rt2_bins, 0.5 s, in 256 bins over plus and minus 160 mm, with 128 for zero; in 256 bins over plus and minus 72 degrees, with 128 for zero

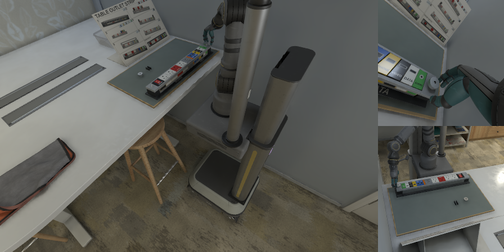R 355 -299 1079, 0 1 -100, 94 -34 0, 34, tips 13 18 104, 18 67 106, 4 62 106. Base. Camera -219 618 1607, 42 -48 -77, -80 -59 -6

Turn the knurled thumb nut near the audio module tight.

0 149 141 128 128 128 128 160 128 128 128 128 127 128 128 128 128 128 128 128
